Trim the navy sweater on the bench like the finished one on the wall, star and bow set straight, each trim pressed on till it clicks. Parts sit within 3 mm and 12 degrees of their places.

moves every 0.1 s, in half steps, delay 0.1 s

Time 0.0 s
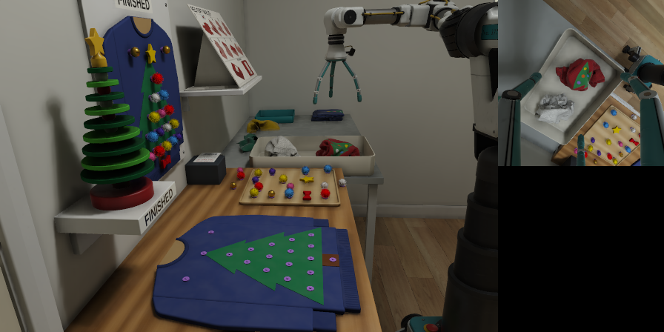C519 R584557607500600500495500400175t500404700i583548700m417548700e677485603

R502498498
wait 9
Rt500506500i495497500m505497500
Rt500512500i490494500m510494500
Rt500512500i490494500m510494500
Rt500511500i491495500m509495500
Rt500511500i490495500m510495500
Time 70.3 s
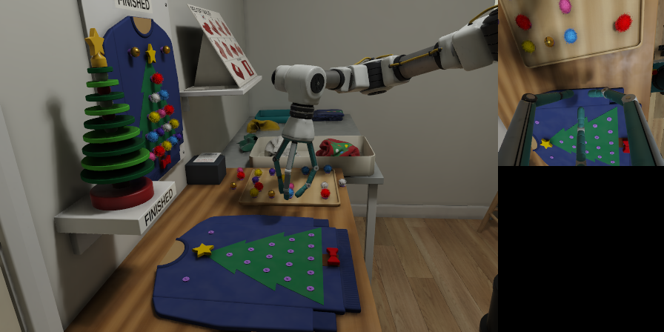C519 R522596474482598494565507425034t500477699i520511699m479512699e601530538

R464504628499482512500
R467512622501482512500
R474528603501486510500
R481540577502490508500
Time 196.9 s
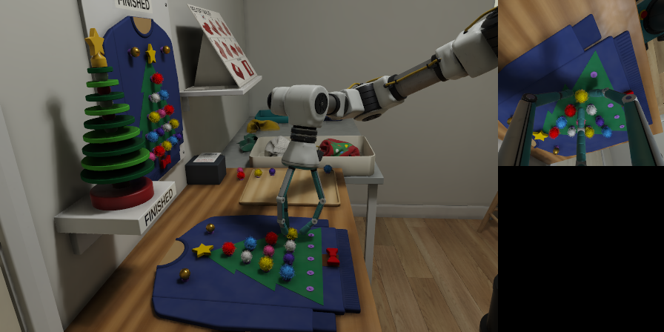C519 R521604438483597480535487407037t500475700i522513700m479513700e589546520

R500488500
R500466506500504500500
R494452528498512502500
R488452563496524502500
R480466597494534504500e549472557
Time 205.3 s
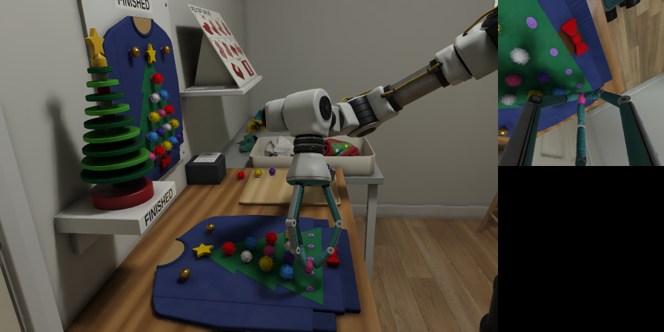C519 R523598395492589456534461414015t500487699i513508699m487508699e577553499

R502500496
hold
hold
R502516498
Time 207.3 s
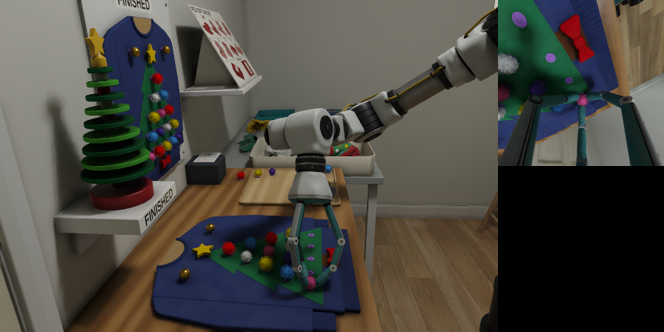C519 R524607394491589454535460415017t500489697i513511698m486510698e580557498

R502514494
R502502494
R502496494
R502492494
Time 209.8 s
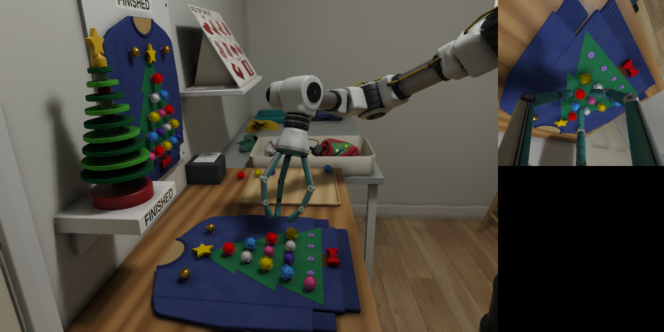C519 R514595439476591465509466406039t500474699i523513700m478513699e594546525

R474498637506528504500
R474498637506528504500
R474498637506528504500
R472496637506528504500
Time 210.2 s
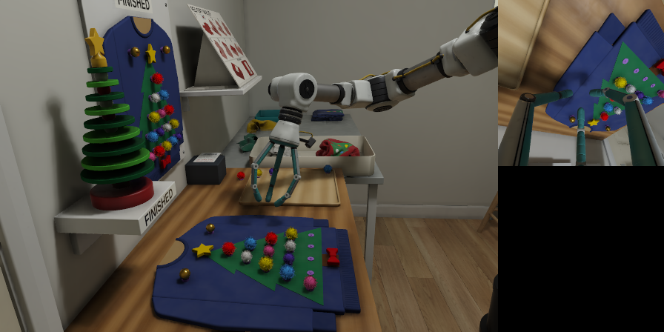C519 R508596465468591474492470405039t500474699i523513700m478513699e603543533

R472498639506530504500
R472496639506530504500e536472530
R474498637508528504500
R474496637508528504500
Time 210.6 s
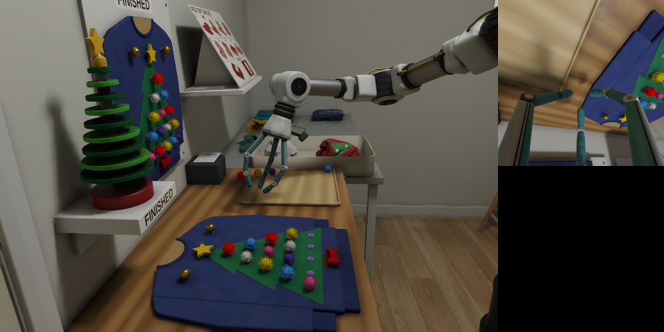C519 R503596489463591482477472407039t500474699i523513700m478513699e610539539

R474498637508528504500
R472496639506530504500
R472496637506530504500
R472496637506530504500
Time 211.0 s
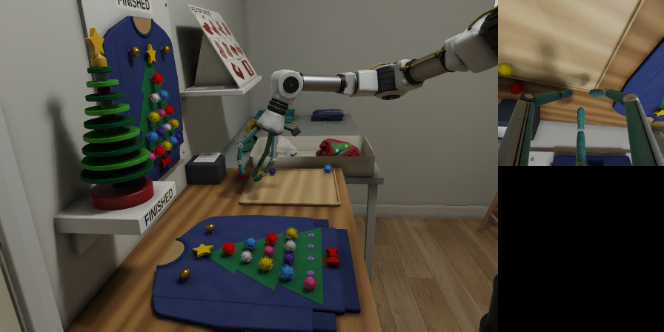C519 R498595512459591491463475411039t500474699i523513700m478513699e614535542

R472498637506528504500
R472502637506528504500
R474508631508528504500
R477524611506524504500
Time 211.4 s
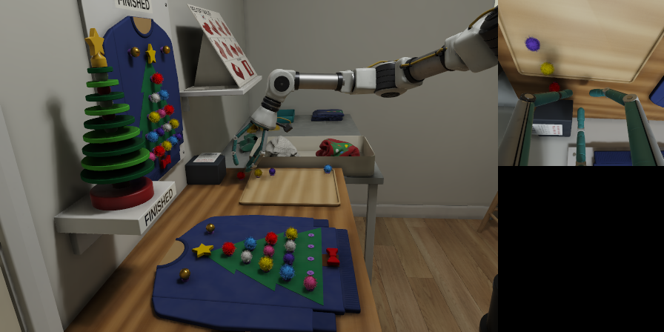C519 R493596536456590500450476417039t500474699i523513700m478513699e614533543

R485538585506518502500
R491546552504512502500
R496544526
R500530508
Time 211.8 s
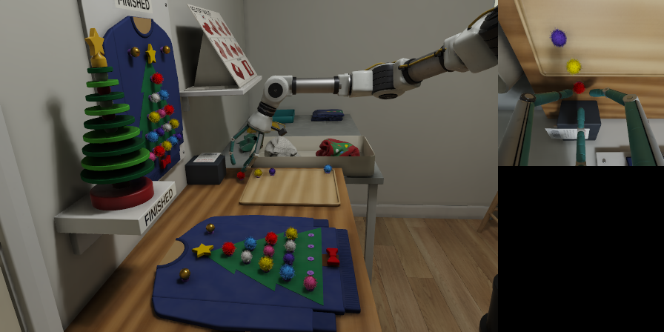C519 R490602550455589507442477422039t500474699i523513700m478513699e612534541

hold
hold
R502498496
R502498496
hold
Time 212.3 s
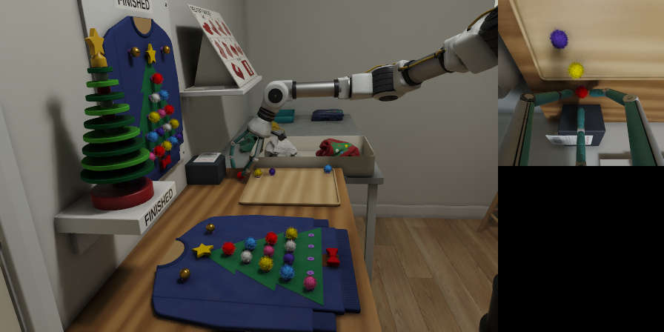C519 R490605551455589508442477422039t500474699i523513700m478513699e612536541

R502504496t500501500i498498500m502499500
R504516496t500506499i492495498m507496498
R504522494t500504500i496497500m504498500
R504520496t500508500i496498500m503498500
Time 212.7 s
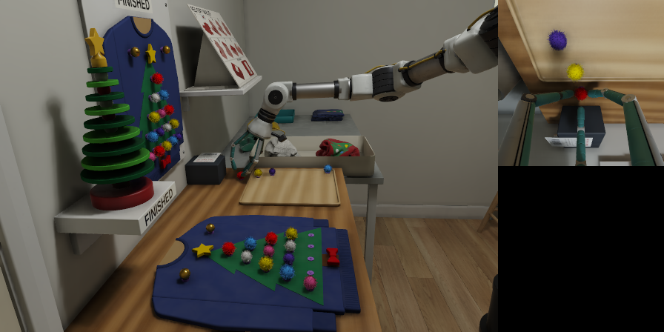C519 R490606551455589508442477422033t500476699i520511699m480511699e612536541

R502512496t500503501i497499501m502499501
Rt500504500i496498500m503498500
Rt500501500i499500500m501500500
Rt500505498i495497498m506497498
Rt500507498i491494497m510495497
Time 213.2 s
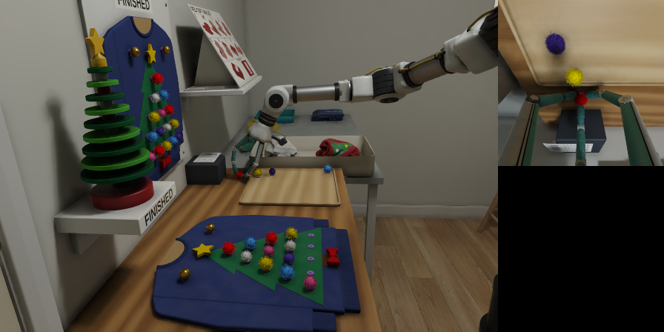C519 R490609550455589508442477422024t500482699i515509700m483510699e612537540

Ri491494497
R502494496t500504499i494496498m508496498
R502474496t500505498i493496497m508496497
R503448490500498500500t500504499i494497498m507496498
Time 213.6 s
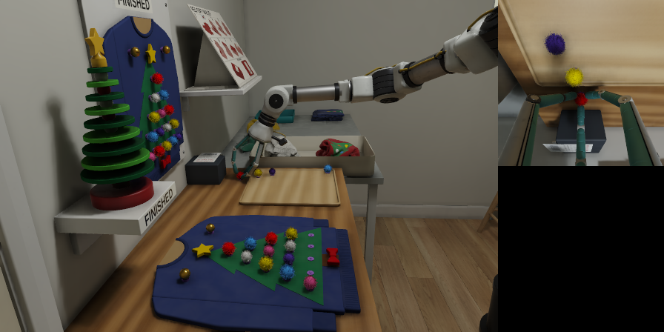C519 R490609550455589508442477422021t500484699i514508699m484509699e612537540

R510426467500492500500
R518420435500486500500
R526436401500480500500
R531458380500476500500
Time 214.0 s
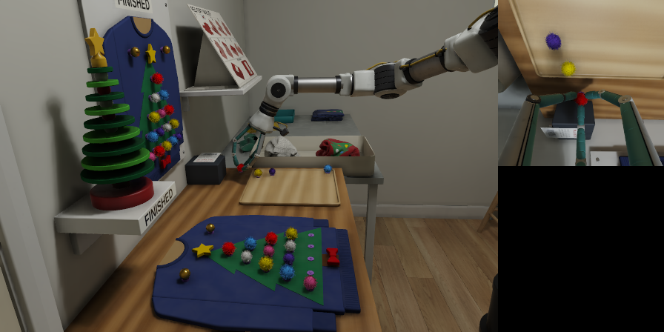C519 R491599544455589506445477419021t500484699i514508699m484509699e614534542

R536480368500472500500
R538490362500472500500
R538496360500470498500
R539496358500470498500e500506498
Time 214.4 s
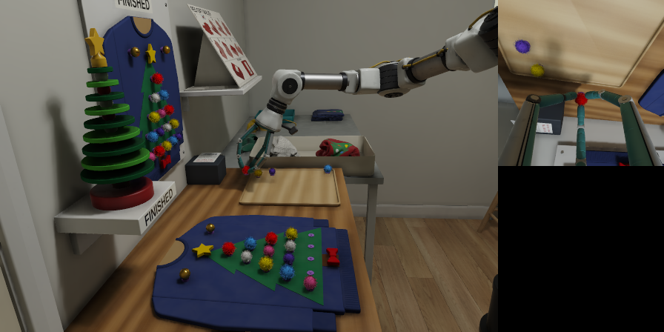C519 R496595526454589500456478413021t500484699i514508699m484509699e617534544

R537498358498470498500e496508496
R536498360498470500500e492510494
R536498360498472500500
R536498360498472500500
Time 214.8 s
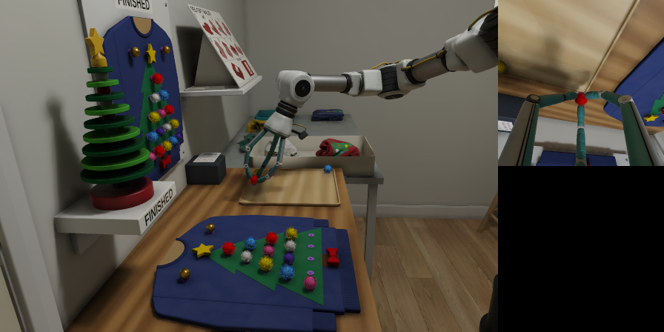C519 R502595502455589493471478407021t500484699i514508699m484509699e616535543

R537498358500470500500
R536496360500470500500
R537496358500470500500
R536498360498470498500
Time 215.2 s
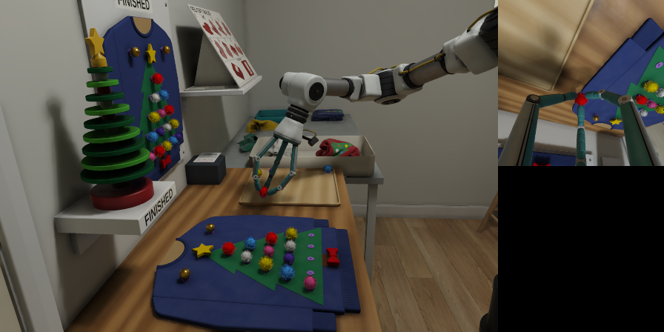C519 R509595476457589484489478403020t500484699i514508699m484509699e612538540

R536498360498470500500
R536498360500470500500e452522463
R536498360500472500500e448522457
R537496358500472500500i493498498m505496498e445522451
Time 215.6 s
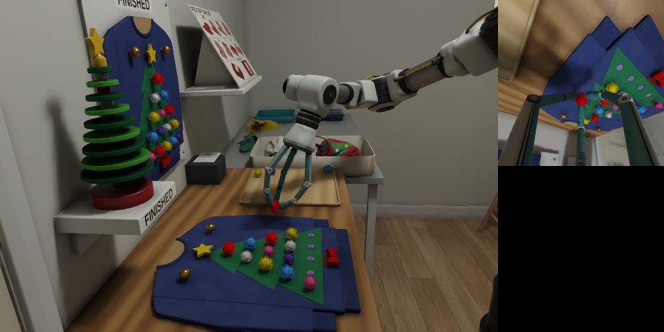C519 R515595453461589477505477403020t500484699i514508699m485509699e605543534

R534498360500472500500e443526445
R534496360500470500500e443526441
R536498360500470500500e442524434
R534500362500470500500
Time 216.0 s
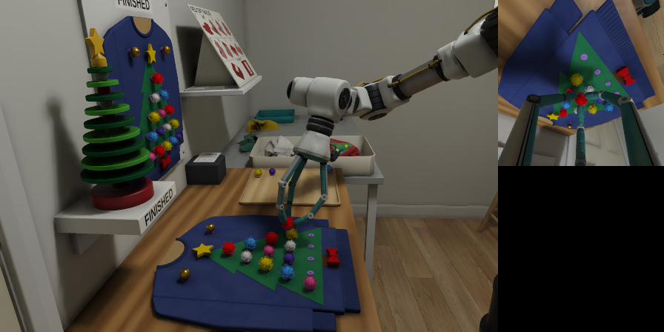C519 R520595430465589471521477405020t500484699i513509699m484508699e595547525

R531502376500474500500
R526504395500478500500i495497498m507497498
R521510425500486500500
R515516449500490500500
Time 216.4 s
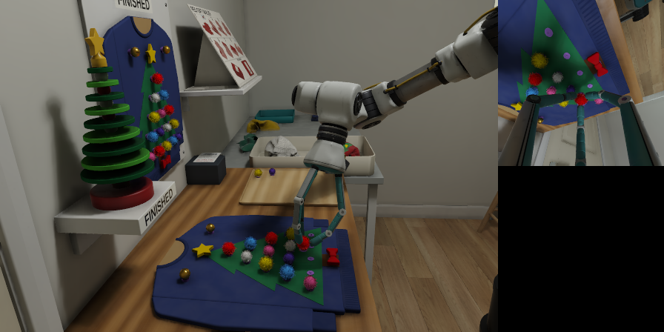C519 R525596410469589467534478409020t500484699i513508699m484509699e586551513

R510516473
R505508486
hold
hold
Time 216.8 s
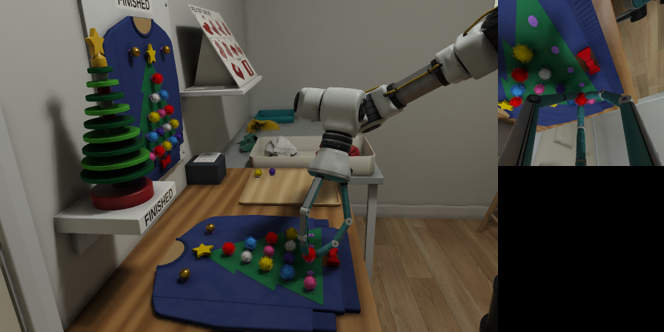C519 R527598406471589466537478410021t500484699i514508699m484509699e584553509

hold
R504516498
R506534496
R506540498
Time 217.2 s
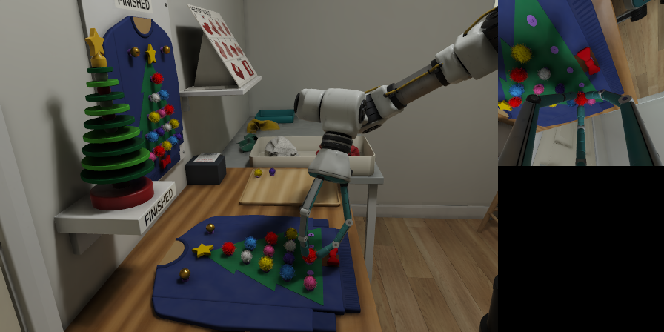C519 R527600405471589466537477410022t500484699i515508699m484509699e584553509

R504532498
R502522498
R500516498
hold
